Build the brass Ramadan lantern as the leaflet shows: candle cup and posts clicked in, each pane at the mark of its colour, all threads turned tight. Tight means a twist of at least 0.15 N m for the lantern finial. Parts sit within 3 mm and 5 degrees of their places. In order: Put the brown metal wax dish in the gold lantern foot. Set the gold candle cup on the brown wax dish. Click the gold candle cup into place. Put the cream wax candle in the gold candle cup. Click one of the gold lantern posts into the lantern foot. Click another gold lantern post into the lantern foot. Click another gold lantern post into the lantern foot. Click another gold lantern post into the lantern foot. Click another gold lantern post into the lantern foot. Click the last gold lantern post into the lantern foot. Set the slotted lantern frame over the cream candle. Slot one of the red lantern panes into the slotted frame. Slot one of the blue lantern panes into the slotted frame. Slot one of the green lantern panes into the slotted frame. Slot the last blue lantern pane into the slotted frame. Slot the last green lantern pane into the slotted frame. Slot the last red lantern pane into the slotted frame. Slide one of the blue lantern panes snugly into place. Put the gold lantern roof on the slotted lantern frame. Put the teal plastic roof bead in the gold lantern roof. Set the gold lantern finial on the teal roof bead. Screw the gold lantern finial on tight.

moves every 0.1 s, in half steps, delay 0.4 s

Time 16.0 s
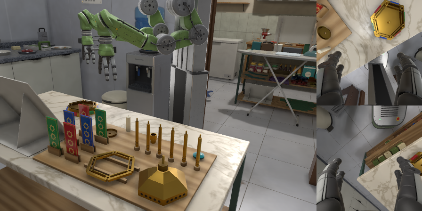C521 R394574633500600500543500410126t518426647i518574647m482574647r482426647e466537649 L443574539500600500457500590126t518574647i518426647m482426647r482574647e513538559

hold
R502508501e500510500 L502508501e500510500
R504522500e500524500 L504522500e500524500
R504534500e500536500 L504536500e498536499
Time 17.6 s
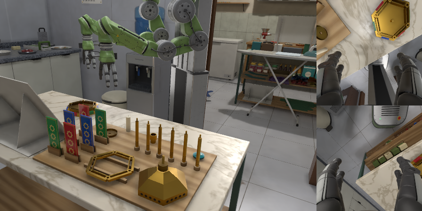C521 R394581633500600500543500410126t518426647i518574647m482574647r482426647e465544648 L443582538500600500454500589126t518572647i518428647m482428647r482572647e513545559

L516516440500408500500t500495500i500511500m500511500r500489500
L516518440498408499500t500495500i500511500m500511500r500489500e496516483
L516518440498408499500t500493500i500504500m500504500r500496500e498506484
L515516441497408501500t500492500i500504500m500504500r500496500e498502484
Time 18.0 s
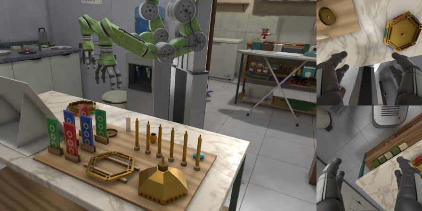C521 R394581633500600500543500410126t518426647i518574647m482574647r482426647e465544648 L445584529500600501418500557100t518559647i518443647m482443647r482557647e512549556

L515514441497408501500t500499500i500502500m500502500r500498500e496500483
L515516441500408500500t500495500i500516499m500516499r500484499e495498481
L515516441500408500500t500500499i500501500m500501500r500499500e493498480
L515516441497408501500t500497500i500501500m500501500r500499500e494506478
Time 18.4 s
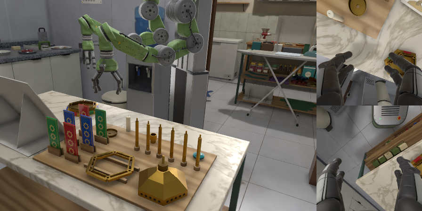C521 R394581633500600500543500410126t518426647i518574647m482574647r482426647e465544649 L448588516500600500400500493083t518551647i518452647m482452647r482548647e511551553

L515518441497408501500t500498500i500494500m500493500r500506500
L515520441498408499500
L513520441498410499500i500497500m500497500r500503500
L515524441498408499500
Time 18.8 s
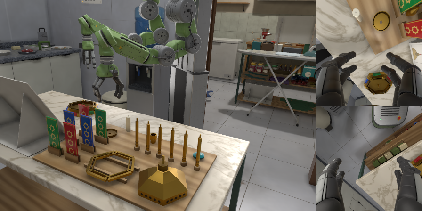C521 R394581633500600500543500410126t518426647i518574647m482574647r482426647e465544648 L451591504500600501426500433075t518549647i518458647m482458647r482542647e510551549

L515526441499408502500
L514532443499408502500
L516538444498410499500
L513544458498426499500
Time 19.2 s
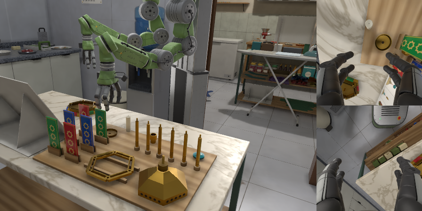C521 R394581633500600500543500410126t518426647i518574647m482574647r482426647e465544649 L454596491501600500483500401076t518546647i518454647m482454647r482546647e507556542

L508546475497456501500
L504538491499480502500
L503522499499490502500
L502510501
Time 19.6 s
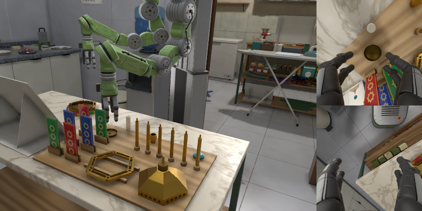C521 R394581633500600500543500410126t518426647i518574647m482574647r482426647e465544649 L456604480501600501543500410076t518546647i518454647m482454647r482546647e505561536

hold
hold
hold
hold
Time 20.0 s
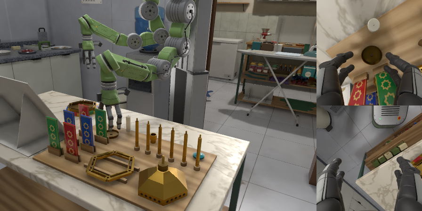C521 R394581633500600500543500410126t518426647i518574647m482574647r482426647e465544649 L457610478500600501553501415076t518546647i518454647m482454647r482546647e506564536

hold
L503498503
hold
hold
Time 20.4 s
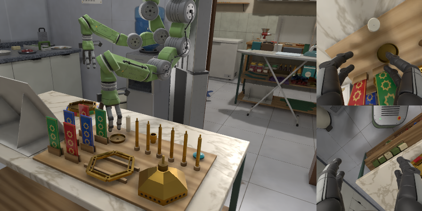C521 R394581633500600500543500410126t518426647i518574647m482574647r482426647e465544648 L457610478500600500553500415076t518546647i518454647m482454647r482546647e506564536

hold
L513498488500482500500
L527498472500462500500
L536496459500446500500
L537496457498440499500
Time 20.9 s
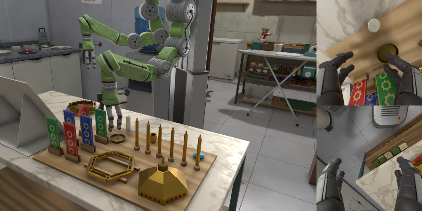C521 R394581633500600500543500410126t518426647i518574647m482574647r482426647e465544648 L457610479500600500552500415076t518546647i518454647m482454647r482546647e506564536

L531498465498450499500
L522498477500466500500
L513498488500482500500
L507498494500490500500
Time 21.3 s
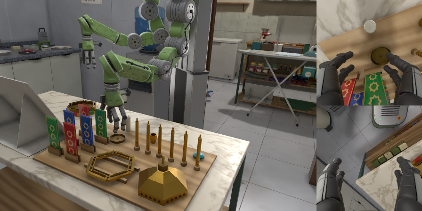C521 R394581633500600500543500410126t518426647i518574647m482574647r482426647e465544648 L462610472500600500575500433076t518546647i518454647m482454647r482546647e507565532

hold
hold
hold
L502508501
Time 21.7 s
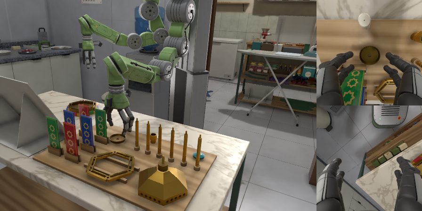C521 R394581633500600500543500410126t518426647i518574647m482574647r482426647e465544648 L466610468500600500588500452076t518546647i518454647m482454647r482546647e508564530

L500520500
L500532500
L501538503
L501534503
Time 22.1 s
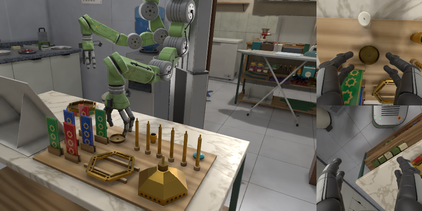C521 R394581633500600500543500410126t518426647i518574647m482574647r482426647e465544648 L466611467500600500588500453076t518546647i518454647m482454647r482546647e508565530

L502526501
L502514501
hold
hold
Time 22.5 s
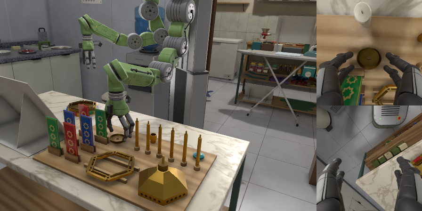C521 R394581633500600500543500410126t518426647i518574647m482574647r482426647e465544648 L466618467500600501588500453076t518546647i518454647m482454647r482546647e508567531

Lt500497500i500502500m500502500r500497500
Lt500492500i500508500m500508500r500492500
Lt500488500i500512500m500512500r500488500
Lt500489500i500512500m500512500r500488500
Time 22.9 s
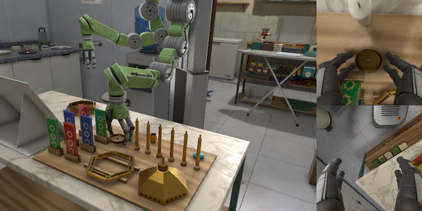C521 R394581633500600500543500410126t518426647i518574647m482574647r482426647e465544648 L466620467500600500588500453076t518546647i518454647m482454647r482546647e508568531

Lt500497499i500505499m500505499r500495499
Lt500493498i500511498m500511498r500489498
Lt500488497i500518496m500518496r500481496
Lt500486497i500520495m500520495r500479495
Lm500519496
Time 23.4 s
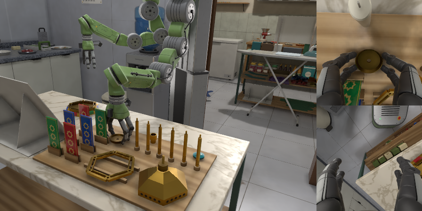C521 R394581633500600500543500410126t518426647i518574647m482574647r482426647e465544648 L466620467500600500588500453055t518535646i518465647m482465647r482536646e508568531

Li500519496
hold
hold
L493480512
L483462526500502500500
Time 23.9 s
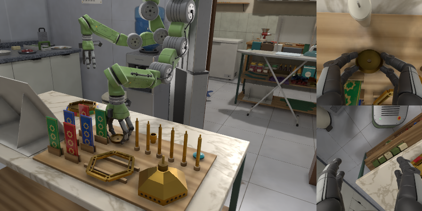C521 R394581633500600500543500410126t518426647i518574647m482574647r482426647e465544648 L466620467500600500588500453051t519533646i518466646m482467646r482534646e508568531

L467460549498506499500
L452468571500508500500
L443476582500510500500
L437478585500510500500
L437482585502510501500
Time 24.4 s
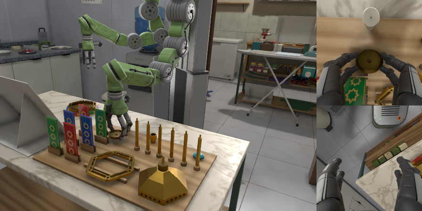C521 R394581633500600500543500410126t518426647i518574647m482574647r482426647e465544648 L462615472500600499587500451051t519533646i518466646m482467646r482534646e507567533

L439486585502510501500
L439486587502510501500
L439486587503510499500
L439486585502510501500
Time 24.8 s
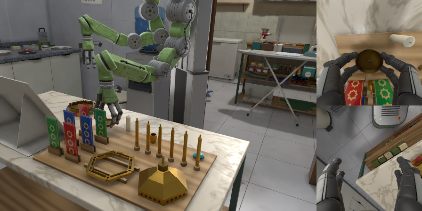C521 R394581633500600500543500410126t518426647i518574647m482574647r482426647e465544648 L449610489500600499583499445051t519533646i518466646m482467646r482534646e504567541

L439488585500510500500
L439486585500510500500
L439486585502510501500
L439488585502510501500
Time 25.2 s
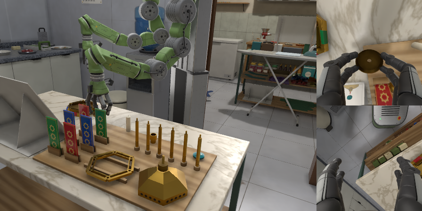C521 R394581633500600500543500410126t518426647i518574647m482574647r482426647e465544648 L436608507501600500579499439051t519533646i518466646m482467646r482534646e500567546

L439488585501510503500
L439488585501510503500
L442494584502510501500
L447500578502508501500
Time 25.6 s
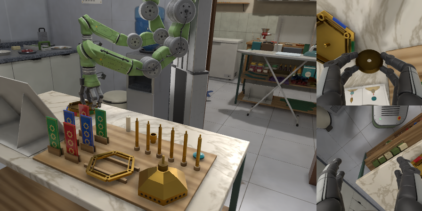C521 R394581633500600500543500410126t518426647i518574647m482574647r482426647e465544648 L423606525501600499575499434051t519533646i518466646m482467646r482534646e492565551

L454508565501508503500
L473518541
L490524515
L501520503
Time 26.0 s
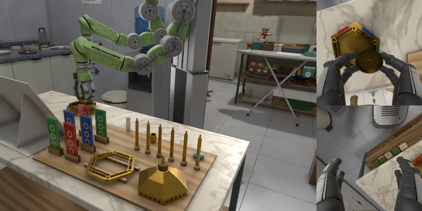C521 R394581633500600500543500410126t518426647i518574647m482574647r482426647e465544648 L411605543501600500570499429051t519533646i518466646m482467646r482534646e483562556

L503510499
hold
hold
L503500499
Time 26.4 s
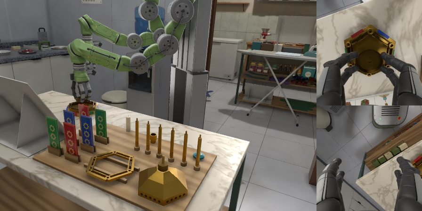C521 R394581633500600500543500410126t518426647i518574647m482574647r482426647e465544649 L406609548500600500568499427051t519533646i518466646m482467646r482534646e481562558

hold
hold
hold
hold
hold
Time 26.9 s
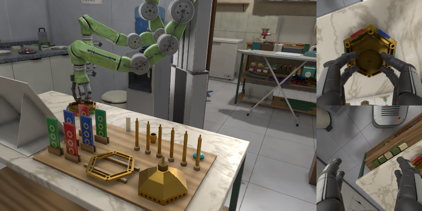C521 R394581633500600500543500410126t518426647i518574647m482574647r482426647e465544649 L406610548500600500569500427051t519533646i518466646m482467646r482534646e482563558

L503498499
L503498497
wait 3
L502506501501500498500
L503514499
L503522499
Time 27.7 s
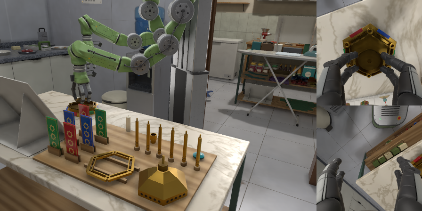C521 R394581633500600500543500410126t518426647i518574647m482574647r482426647e465544649 L406610548500600500569500427051t519533646i518466646m482467646r482534646e482563558

L503524499
L503518499
hold
L504498502500500500500
hold
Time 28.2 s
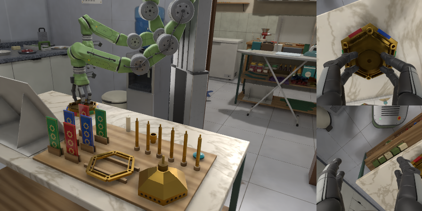C521 R394581633500600500543500410126t518426647i518574647m482574647r482426647e465544649 L406614547501600500569499427051t519533646i518466646m482467646r482534646e482564558

hold
L503510499
L503520499t499491498i501514497m501514497r501485497
Lt500497499i500505499m500505499r500495499
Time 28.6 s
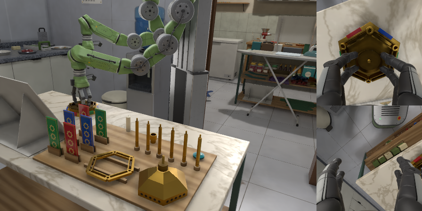C521 R394581633500600500543500410126t518426647i518574647m482574647r482426647e465544649 L407615548501600500568499427051t519533646i518466646m482467646r482534646e482564558

Lt500501500i500499500m500499500r500501500
Lt500501500i500499500m500499500r500501500
Lt500502500i500499500m500498500r500501500
Lt500502500i500498500m500498500r500502500
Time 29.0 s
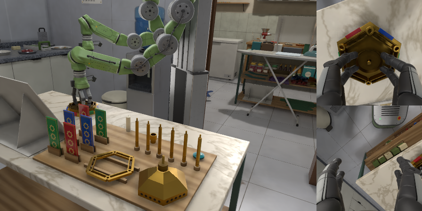C521 R394581633500600500543500410126t518426647i518574647m482574647r482426647e465544649 L407618547501600500569499427051t519533646i518466646m482466646r482534646e482564558

L503494499t500505500i500495500m500495500r500505500
L504470500i500494500m500494500
L509444493t500497501i500503501m500502501r500497501
L531434472497500501500t500494501i500506501m500505501r500492501
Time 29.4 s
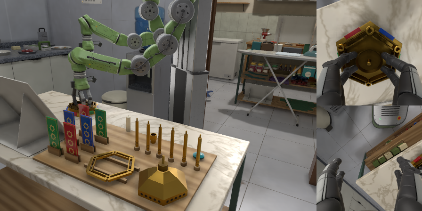C521 R394581633500600500543500410126t518426647i518574647m482574647r482426647e465544649 L407618547501600500569499427056t519536646i518464646m482464646r482537646e482565558

L557442450i500510500m500510500r500490500
L575456433497498501500t500495500i500505500m500505500r500495500
L582472425499498502500t500496500i500505500m500505500r500496500
L585484424497498501500t500495499i500505499m500505499r500494499
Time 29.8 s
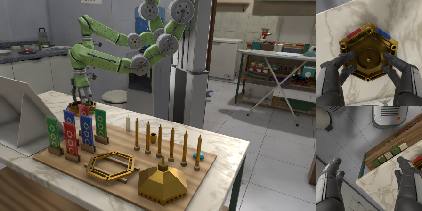C521 R394581633500600500543500410126t518426647i518574647m482574647r482426647e465544649 L408610546501600500568500427060t519537647i518462647m482461646r482538647e483563557

L585488422497498501500t500498500i500502500m500502500r500498500
L585492422497498501500
L585494422496498500500
L585496422r500501500
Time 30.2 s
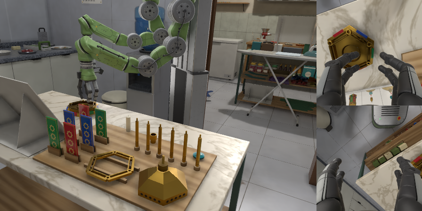C521 R394581633500600500543500410126t518426647i518574647m482574647r482426647e465544649 L423602533498600499569500428045t519531647i518469647m482469647r482530647e495565553

L585496422497498501500
L587494423497498501500
L587494423496498500500
L585494422496498500500
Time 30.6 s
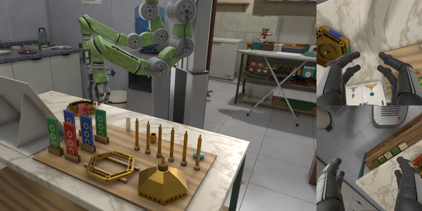C521 R394581633500600500543500410126t518426647i518574647m482574647r482426647e465544648 L440601517496600496570500429043t519529647i518471647m482470647r482529647e507567551

L585496422496498500500
L585494422
L585494422497498501500
L587496423497498503500
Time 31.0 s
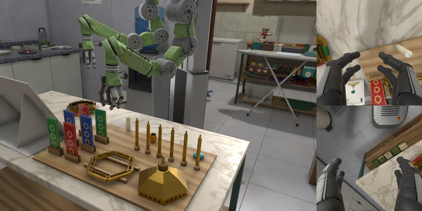C521 R394581633500600500543500410126t518426647i518574647m482574647r482426647e465544648 L457600501495600495571500430043t519529647i518471647m482470647r482529647e515567550

L587496423495498502500
L585496424
L584500426496498500500
L578506430495498502500
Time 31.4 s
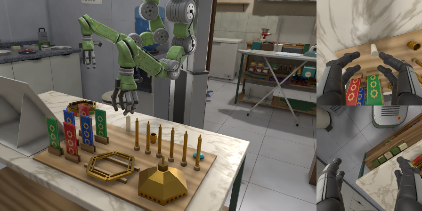C521 R394581633500600500543500410126t518426647i518574647m482574647r482426647e465544648 L474599485493600494572501430043t519529647i518471647m482470647r482529647e519566547

L570514440
L546522461
L522528483
L506522496
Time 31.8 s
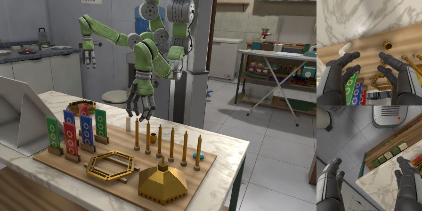C521 R394581633500600500543500410126t518426647i518574647m482574647r482426647e465544648 L491599469491599491573500431043t519529647i518471647m482470647r482529647e522566540

L502510501
L501502503
hold
hold
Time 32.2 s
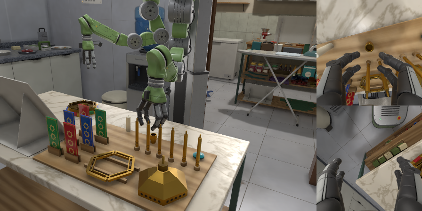C521 R395581633500600500543500410126t518426647i518574647m482574647r482426647e465544648 L499604461491599491573500431043t519529647i518471647m482470647r482529647e523568538

hold
Le503480510
Le502480505
hold
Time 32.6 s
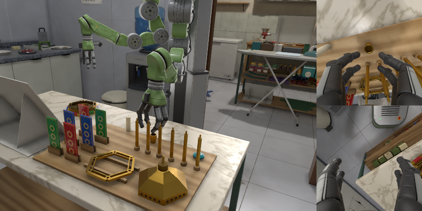C521 R394581633500600500543500410126t518426647i518574647m482574647r482426647e465544648 L499605461491599490573500431043t519529647i518471647m482470647r482529647e523568538

L501500503
L499512502
L497522503
L499534502
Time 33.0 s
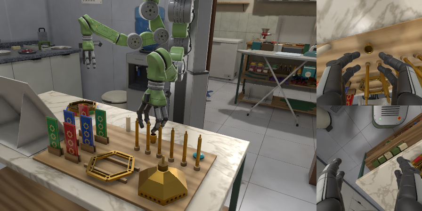C521 R394581633500600500543500410126t518426647i518574647m482574647r482426647e465544648 L499604461491599490573500431043t519529647i518471647m482470647r482529647e524565539

L501542503
L502538501
L501530503
L501516503
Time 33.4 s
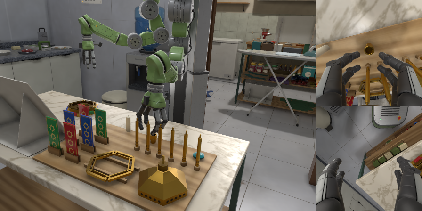C521 R394581633500600500543500410126t518426647i518574647m482574647r482426647e465544648 L499609462491599490573500431043t519529647i518471647m482470647r482529647e524567540

hold
hold
Lt500497500i500503500m500503500r500497500
Lt500491500i500509500m500508500r500492500
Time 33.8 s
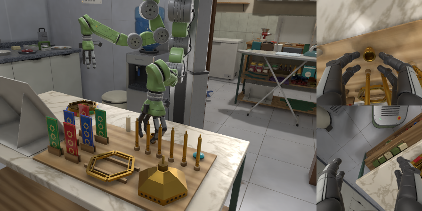C521 R394581633500600500543500410126t518426647i518574647m482574647r482426647e465544648 L499616462491599490573500431043t519529647i518471647m482470647r482529647e524569541

Lt500488500i500512500m500512500r500488500
Lt500498500i500502500m500502500r500498500
Lt500491497i500513496m500513496r500487496
Lt500479491i500530486m500528487r500472487
Lt500469484i500542475m500540476r500460476
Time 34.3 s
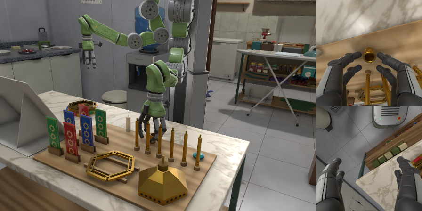C521 R394581633500600500543500410126t518426647i518574647m482574647r482426647e465544648 L499616462491599490573500431028t519521647i518478647m482477647r482523647e524569541

Lt500469483i500542474m500530481r500470480
Lt499470484i500541476m500524486r500476485
Lt499472486i500539478m500522488r500478488
Lt500473487i500538480m500521489r500479489
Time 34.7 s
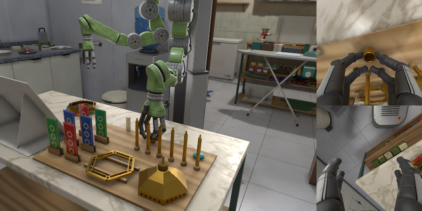C521 R394581633500600500543500410126t518426647i518574647m482574647r482426647e465544648 L499616462491599490573500431022t519518646i518481646m482495640r482505640e524569541

Lt500474488i500537481m500519489r500480489
Lt500476489i500535482m500518490r500481490
Lt500477490i500534484m500517491r500483491
Lt500478491i500532485m500515492r500484492
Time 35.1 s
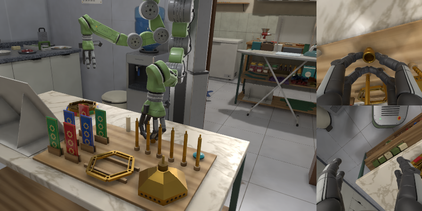C521 R394581633500600500543500410126t518426647i518574647m482574647r482426647e465544648 L499616462491599490573500431021t518518646i518481646m482495641r482505641e524569541

L501498503t500479491m500514492r500485492
L500498504t500480491i500530486m500513493r500486493
Lt500481492i500529488m500512494r500488494
Li500527488m500511495r500489494
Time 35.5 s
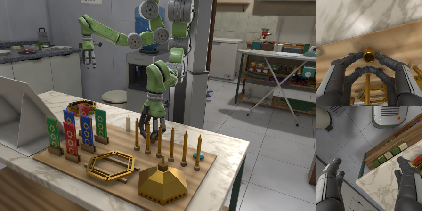C521 R394581633500600500543500410126t518426647i518574647m482574647r482426647e465544648 L499616462491599490573500431022t518518646i518480646m482495641r482505642e524569541

Lt500482493i500527489m500510495r500489495
Li500526489r500490495
L494484504t500483494m500509496r500491496
L482458508i499525490m500508496
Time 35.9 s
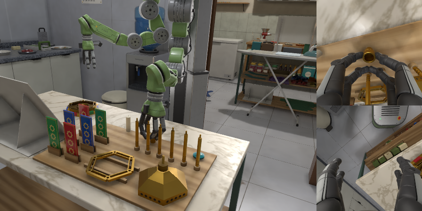C521 R394581633500600500543500410126t518426647i518574647m482574647r482426647e465544648 L499616462491599490573500431022t518518646i518480646m482494642r482505642e524569541

L458442518t500484493i499524490r500492496
L430448530t500485494i499522491m500506497r500494497
L410462541500502500500t500486495i499521493m500505498r500495498
L401474546t500487495i499520493m500504498r500496498
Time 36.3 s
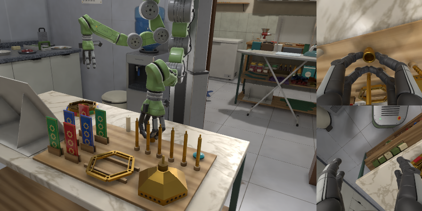C521 R394581633500600500543500410126t518426647i518574647m482574647r482426647e465544648 L497612462491599490573500431022t518518647i518480646m482494642r482506642e523568541

L402482551i499520493
L403488553i499519493m500503498r500497498
L406490557501502503500t500488496m500503499
L407490559i499518493r500497499
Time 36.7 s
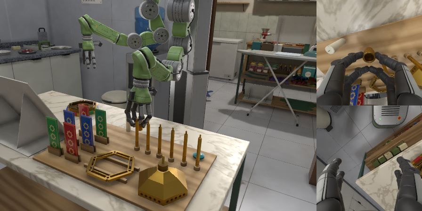C521 R394581633500600500543500410126t518426647i518574647m482574647r482426647e465544648 L480604470491599489572499431023t518518647i518480647m482494642r482506642e519566542

L410492563t500487495i499519493
L413492566502502501500
L416492569
L417492572499502502500t500488496i499518494m500503499
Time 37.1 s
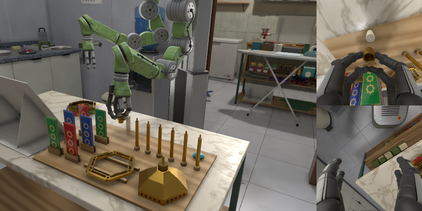C521 R394581633500600500543500410126t518426647i518574647m482574647r482426647e465544648 L460602481491599490572499430023t518519647i518480647m482493642r482506642e512566543

L419494577499502502500
L423492579i499517494m500502499r500498499
L426492580501502503500t500489496i499517494
L429492584i499516494m500501499r500499499
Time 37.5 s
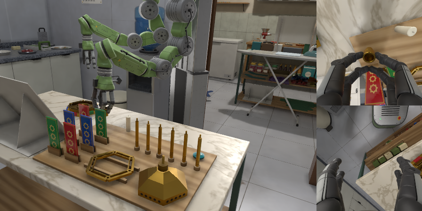C521 R394581633500600500543500410126t518426647i518574647m482574647r482426647e465544648 L441601495491599490571499430023t518519647i518480647m482493642r482506642e505565545

L432492587502504501500i499516495
L434494588i499516495m500501500
L437496591i499517493m500502499r500498499
L441496593t500488495i499518493m500503499r500497499
